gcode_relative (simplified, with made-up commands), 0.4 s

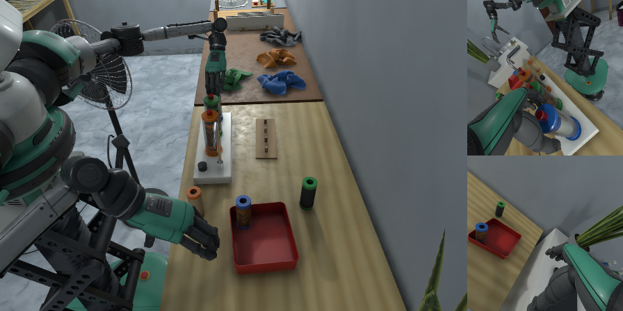R 421 -251 304, 0 0 -100, 100 0 0, 96, tips 15 -12 123, 21 106 124, 4 106 125, -13 107 122, -28 104 102. L 436 514 184, -1 0 -100, 15 99 0, 77, tips 16 -1 124, 21 -93 125, 4 -92 125, -13 -93 122, -28 -99 105. Base. Camera 539 -586 806, -3 75 -66, 100 0 -4

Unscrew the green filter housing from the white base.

T2 G91 G1 X0.2 Y0.0 Z49.8 A0.0 B0.0 C0.0 S76.7
T2 M100 (little) 0.0 4.4 2.2
